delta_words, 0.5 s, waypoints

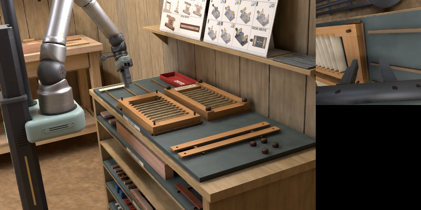R -186 532 1898, 19 90 -39, -38 44 82, 44. Base. Camera 640, -3 33 94, 100 8 0

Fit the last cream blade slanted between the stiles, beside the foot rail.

R left 97 down 22 away 176 tipaway 28 tipleft 14 B500500500
